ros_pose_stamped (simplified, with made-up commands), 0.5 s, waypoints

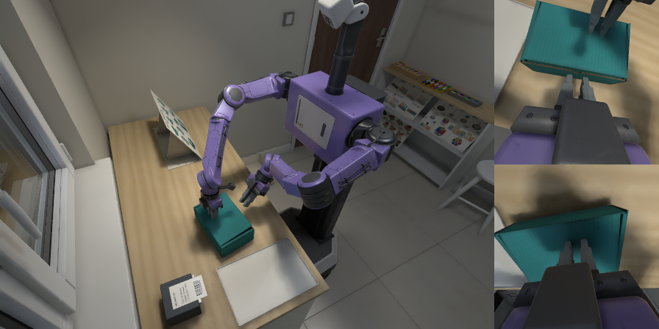R 569 -33 836, 0 1 -100, 6 -100 -1, 18. L 429 -11 845, 67 4 -74, 6 -100 0, 18. Base. Camera 812 597 1746, -39 -61 -69, -85 52 2
right_pose: {position: {x: 0.5692, y: -0.0328, z: 0.8356}, orientation: {x: -0.999, y: -0.032, z: -0.002, w: 0.003}}
right_gripper: {position: 0.0178}
left_pose: {position: {x: 0.4285, y: -0.0112, z: 0.8448}, orientation: {x: -0.934, y: -0.027, z: -0.357, w: 0.009}}
left_gripper: {position: 0.0178}
base: {forward: 0.0000, left: 0.0000, turn_left: 0.000}

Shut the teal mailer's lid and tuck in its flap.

right_pose: {position: {x: 0.5682, y: -0.0335, z: 0.8227}, orientation: {x: -0.999, y: -0.033, z: 0.000, w: 0.002}}
left_pose: {position: {x: 0.4042, y: -0.0135, z: 0.8498}, orientation: {x: -0.931, y: -0.029, z: -0.364, w: 0.010}}
